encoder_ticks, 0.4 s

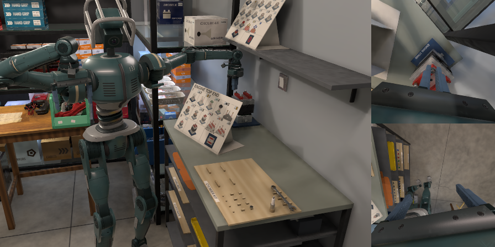R joints 135 63 -102 109 -61 111 -131, 359 -298 418, 0 0 -100, 0 -100 0, 110. L joints 77 114 -84 51 99 -88 129, 70 794 217, 3 -1 -100, -20 98 -1, 12. Torso joints 486. Base. Camera 1545 -640 842, -75 53 -40, 58 82 1
3588,2764,892,3283,1359,3306,557,110,2922,3349,1094,2633,3180,1044,3513,12,486,0,0,2048

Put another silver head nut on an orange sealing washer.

3588,2764,892,3283,1359,3306,557,110,2917,3333,1097,2628,3175,1047,3523,9,486,0,0,2048
